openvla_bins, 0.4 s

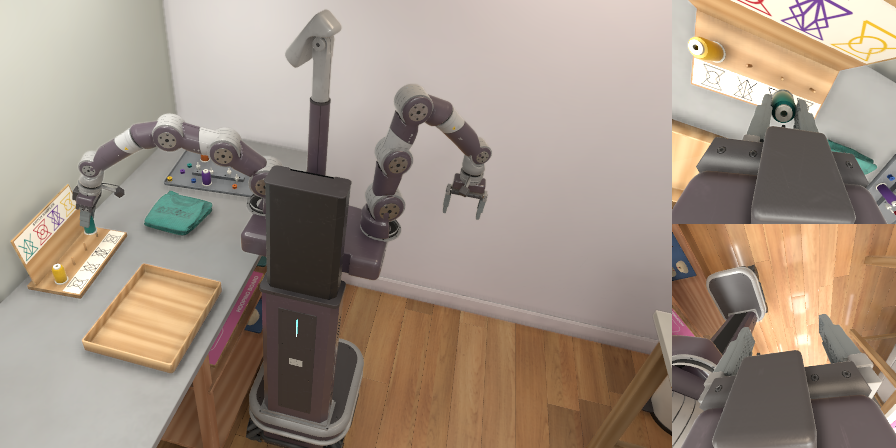R 401 -41 1743, -7 77 63, 97 20 -14, 94. L -811 -16 1783, -33 74 59, -1 -63 78, 34. Base. Camera 1316, 7 -77 -63

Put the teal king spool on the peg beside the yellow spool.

128 128 128 128 128 128 255 96 176 99 132 107 112 77 128 128 128
